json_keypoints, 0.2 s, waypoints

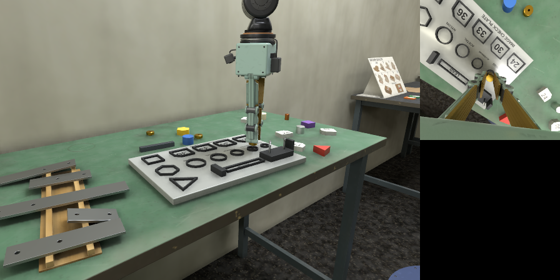R 602 -478 917, 0 0 -100, -87 -50 0, 23. Base. Camera 1178 78 1153, -58 -76 -31, -80 61 0
{"arm": {"points": [602.3, -478.0, 1036.7, 620.5, -467.0, 916.7, 583.7, -488.3, 916.7]}, "base": [0.0, 0.0, 0.000]}

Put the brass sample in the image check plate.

{"arm": {"points": [601.9, -477.3, 1028.7, 615.5, -469.9, 908.7, 588.7, -485.4, 908.7]}}
